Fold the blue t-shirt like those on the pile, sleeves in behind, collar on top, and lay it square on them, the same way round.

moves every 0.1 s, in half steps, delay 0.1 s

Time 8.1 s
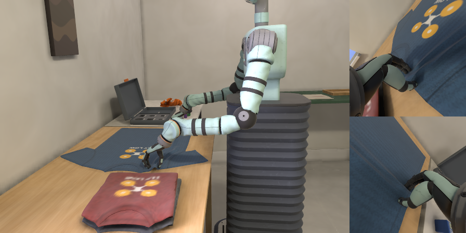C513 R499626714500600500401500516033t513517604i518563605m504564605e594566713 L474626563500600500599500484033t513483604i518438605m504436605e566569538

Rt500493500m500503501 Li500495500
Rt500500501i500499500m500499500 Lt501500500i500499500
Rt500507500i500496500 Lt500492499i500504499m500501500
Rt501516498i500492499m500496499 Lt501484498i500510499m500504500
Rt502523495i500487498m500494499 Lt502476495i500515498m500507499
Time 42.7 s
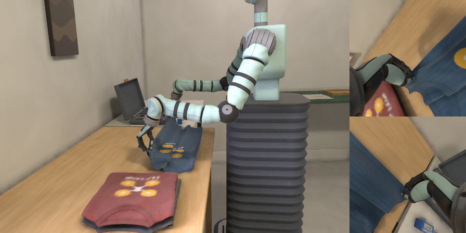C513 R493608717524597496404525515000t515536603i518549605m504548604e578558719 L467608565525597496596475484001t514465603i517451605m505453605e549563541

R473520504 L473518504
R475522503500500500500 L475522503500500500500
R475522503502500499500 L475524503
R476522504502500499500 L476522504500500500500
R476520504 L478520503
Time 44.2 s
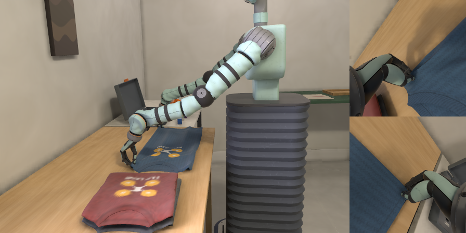C513 R475624720526597496405526516000t514536603i518549605m504548604e553547707 L450624568526597496595474484001t514465603i517451605m505453605e529549554

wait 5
R504496499
hold
hold
hold
R502496499t502526485i498478490m500491496 L500496500t503472485i500521490m499509495
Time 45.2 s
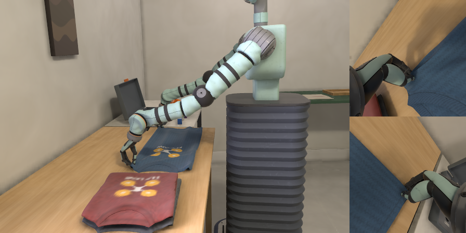C513 R475624720525597496405526516000t514536603i518549605m504548604e553547707 L450624568525597496595474484001t514465603i517451605m505453605e529549554

R500496500499500503500t500514494i499487495m499496498 L498496501t501485493i500512495m499504497
R498494501t499498500i499498499m499502500 L498496501499500503500t499501500i501502500m499498500
R498494501t498493502i499502500m499503501 L498496501t498506501i501499500m499497500
R497496499501500502500t498488501i500505500m500507501 L499494498499500503500t498511501i501494500m499493500
R499496498501500504500t498491501i500504500m500504501 L500494500t498507501i501497500m499496500
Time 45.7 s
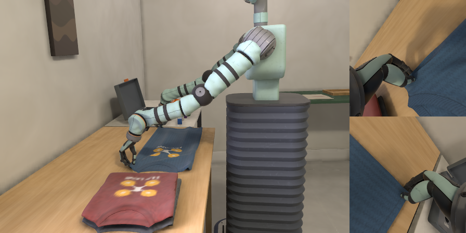C513 R474624720524597496404525516006t514531604i518550605m503550605e552547707 L448624568524597496596476484007t514470604i518451605m504450605e528548555

R499494498t499491500i500507500m500506500 L498496501502500503500t499510500i500493500m500493500
R500494500t500498500i500502500m500501500 L498496501t500503500i500498500m500498500
R500496500501500502500t500495500i500506500m500506500 L500496500499500503500t500505500i500494500m500494500
R497496499t500499500i500502500m500502500 L500496500499500503500t501501500i500498500m500498500
R497494499499500503500t500494500i500506500m500507500 L498496501t500506500i500493500m500494500
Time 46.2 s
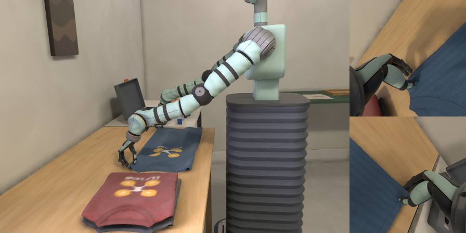C513 R473624720522597496404522516023t512522604i518557605m504557605e552546706 L447624568522598496596478484023t512479605i518443605m503443605e527548555

R497492499501500504500t500498500i500502500m500502500 L497494499501500504500t500502500i500498500m500498500
R496490501501500509500t500493500i500506500m500507500 L494488502501500509500t500507500i500493500m500493500
R491484501501500512500t500498500i500502500m500501500 L490482502502500510500t500502500i500498500m500498500
R487478502502500513500t500493500i500507500m500506500 L487480502502500513500t500507500i500493500m500493500
R487478502502500513500t501498500i500502500m500501500 L487478502502500513500t500502500i500499500m500499500
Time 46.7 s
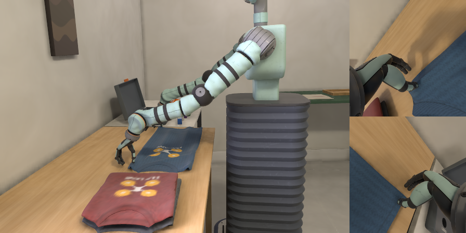C513 R470621721515599497402515516034t512516604i518563605m503563605e553547707 L444622569515599498597485484035t512484605i518437605m503437605e528548554

R494472499502500510500t501493500i500506500m500507500 L494472502502500510500t500507500i500494500m500494500
R501464497501500509500t500498500i500501500m500502500 L502466499501500509500t500502500i500498500m500499500
R504462499500500507500t500493500i500506500m500507500 L504462499501500509500t500506500i500493500m500494500
R504464499500500507500 L504464499502500506500
R504478499501500504500 L504476499
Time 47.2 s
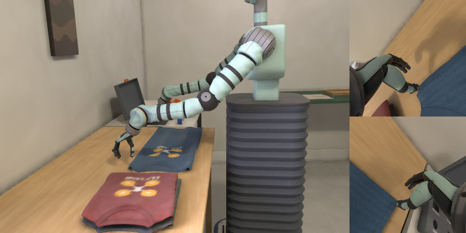C513 R468613721506600499401506516049t513509604i518570605m503570606e560551712 L442613569506600499598494484049t512491605i518429605m503430605e533553549

R503492501i500502500
hold
hold
hold
hold
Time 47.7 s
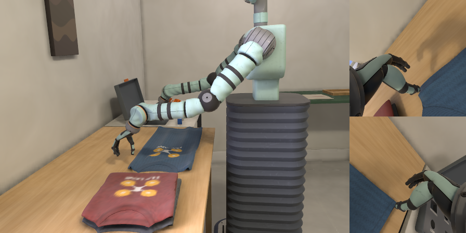C513 R468612721505600499401505516053t513507604i518572605m503572605e560551712 L442612569506600499598494484052t512493605i518428605m503429605e533553549

hold
hold
hold
R502492496500496500500 L511492509499506503500t501501500
R504486492501492502500 L523486518499514503500m500499500
R506484491501490502500 L528480522501518502500
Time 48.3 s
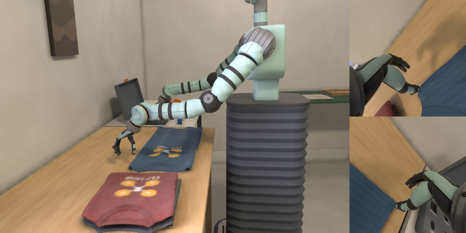C513 R468611720505600500401505513053t513507604i518572605m503572605e561551713 L444611571504600499598495479053t513493605i518428605m503428605e536555548

R505484489499488503500i500501500 L531478524501520502500t500501500
R504482488499486503500 L535478529501524502500
R505480487499484503500t500499500m500501500 L537478533501526502500t500501500i500499500m501499500
R505478487499482503500 L539478536501528502500
R507478485499482503500i500501500 L542476539503530501500t500501500m500499500
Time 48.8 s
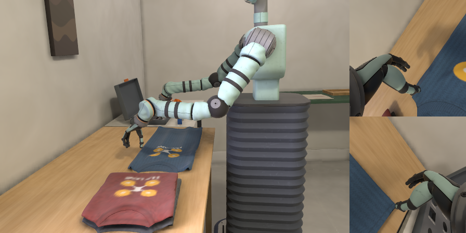C513 R469607717503600500400503501054t513506604i518572605m503572605e563551714 L453606578502600498591498460054t513494605i518427605m503427605e541559544

R506478484498482501500 L544474543503530501500m500499500
R506478481498482501500t500499500m500501500 L547476543503532501500t500501500i500499500
R506478481499480503500 L548478545503534501500
R506478481499478503500t500499500i500501500 L550478548503534501500t500501500m500499500
R507480478500478500500 L552480551503534501500
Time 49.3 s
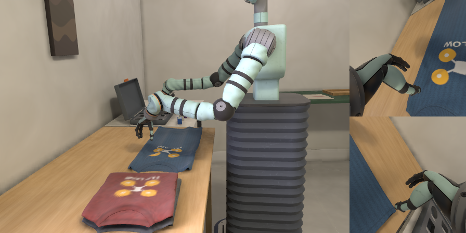C513 R470602713500600500402500483055t513505604i518573605m503573605e565551717 L465600590500600499575500434056t513495605i518426605m504426605e546561541

R508482477500478500500t500499500m500501500 L554484553502534499500t500501500i500499500
R508482477498476501500 L554486553500536500500
R507484475498476501500t500499500 L555486555500536500500t500501500m500499500
R507484475500478500500 L558486555502536499500
R509484474500478500500t500499500i500501500 L559486557501536497500t500501500i500499500
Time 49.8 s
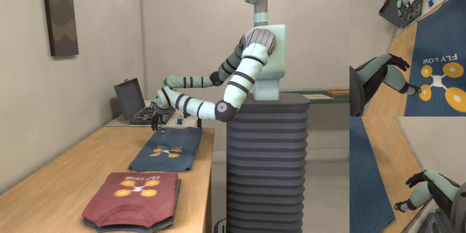C513 R471598706500600500408500461057t513505604i518574605m503574605e565550718 L480597605499600499549500413058t513496605i518426605m504426605e548563541

R509484474500476500500 L557486558501534497500
R509484474500476500500t500499500m500501500 L557486558502534499500t500501500m500499500e496504522
R509484474500476500500 L556488556502534499500e495504525
R508486473499476498500i500501500 L556490556502534499500t500501500e491500526
R509488472499478498500 L556488556500532500500e489500527
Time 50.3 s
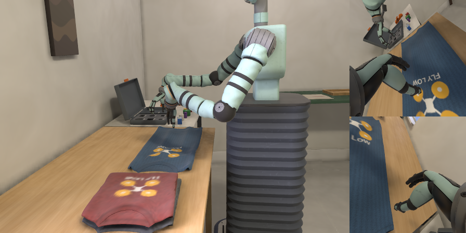C513 R473594699500600501419500441058t513504605i518575605m503575605e564549718 L496594620500600500518500402059t513496605i518425605m504425605e548563546

R509488472500478500500t500499500m500501500 L553490556500532500500e489500530
R511488473500478500500 L552492554501530497500e488498532
R511488473500480500500 L551490552501528497500i500499500e489498534
R511490473500480500500 L551492550500528500500
R509492474500480500500 L550494548500526500500
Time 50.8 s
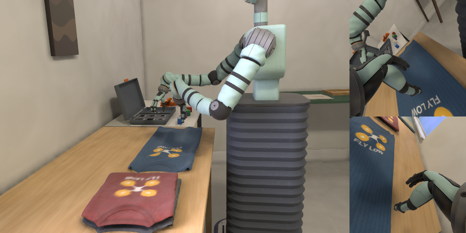C513 R475592691500600501434500424060t513503605i518575605m503576605e561548717 L512592637500600500487500401060t513497605i518424605m504424605e545563555

R509492474500482500500 L545492547502524499500
R509492474499482498500 L542494544502524499500t500501500m500499500e476484521
R508492477499484498500 L540494540500522500500e472482519
R508494477500486500500t500499500i500501500 L537494535500518500500e476484521
R508496480500486500500 L536496534502516499500e476482519
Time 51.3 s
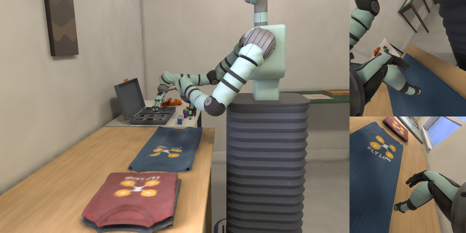C513 R477591686500600500446500416060t513503605i518575605m503576605e559548715 L522591648500600499467499405061t513497605i518424605m503424605e541561561

R507496483500488500500 L532496532502516499500e476478519
R507496483500490500500 L525496526502514499500e485486520
R507496485500490500500 L522496521500510500500
L515498511500506500500
R502496496
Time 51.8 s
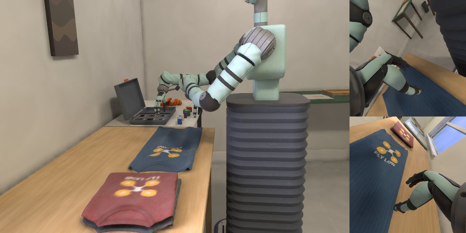C513 R478591682500600500456500410061t513502605i518576606m503576605e558548714 L529591656500600500456500410061t513498605i518424605m503424605e537557567

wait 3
L502496499
hold
R501498497
hold
hold
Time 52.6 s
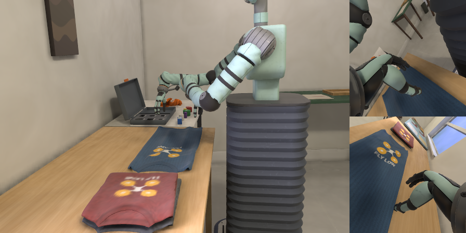C513 R478591681500600500455500410061t513502605i518576606m503576605e558548714 L529591656500600500455500410061t513498605i518424605m503424605e537557567

hold
B500500504
B500500517
B500500534
B500500549
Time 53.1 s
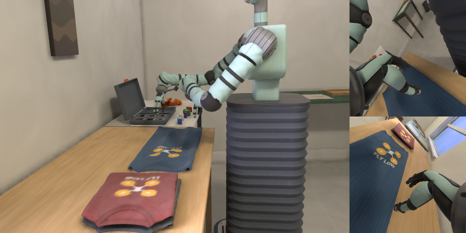C513 R476591677500600500459500409061t513502605i518576606m503576605e556548713 L528591654500600500459500409061t513498605i518424605m503424605e538557566

B500500558
B500500561
B500500558
B500500549
B500500534
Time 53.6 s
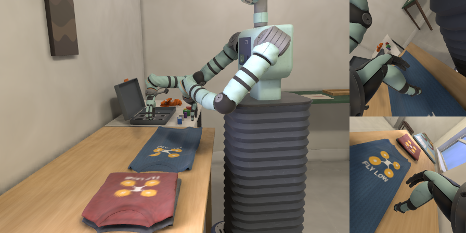C513 R466591646500600500481500402061t513502605i518576606m503576605e534548698 L522591635500600500481500402061t513498605i518424605m503424605e553557552

B500500517
R503496501
hold
hold
hold
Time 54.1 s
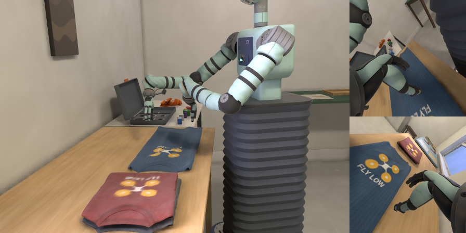C513 R465591642500600500484500401061t513502605i518576606m503576605e532548696 L522591633500600500484500401061t513498605i518424605m503424605e555557550

hold
hold
R502504499e496504501 L502504499e487496492
R502520499e495516506 L502520499e474498479
R502536499e492532510 L503536498e467510477
R502546499e492540510 L502546499e469520480
